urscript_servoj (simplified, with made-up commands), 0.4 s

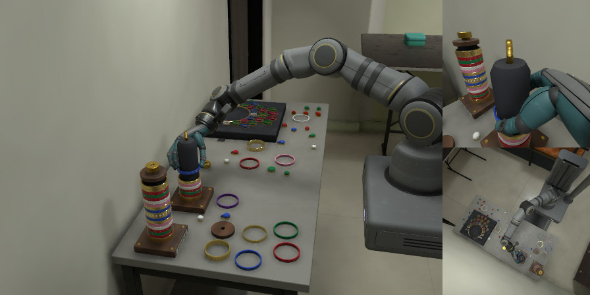R joints 32 65 27 63 46 58 -55, 610 26 116, -22 71 -66, 92 37 10, 51, tips 13 7 105, 18 68 106, 4 74 106. Torso joints 538. Base. Camera 262 980 709, 23 -85 -48, -97 -24 -4
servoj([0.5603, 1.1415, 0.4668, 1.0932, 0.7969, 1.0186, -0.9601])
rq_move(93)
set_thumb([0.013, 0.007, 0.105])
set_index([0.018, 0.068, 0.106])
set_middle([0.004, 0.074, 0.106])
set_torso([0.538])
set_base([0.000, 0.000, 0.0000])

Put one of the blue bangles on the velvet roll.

servoj([0.5576, 1.1877, 0.4641, 1.0766, 0.7946, 1.0047, -0.9891])
rq_move(137)
set_thumb([0.013, 0.008, 0.105])
set_base([0.000, 0.000, 0.0005])
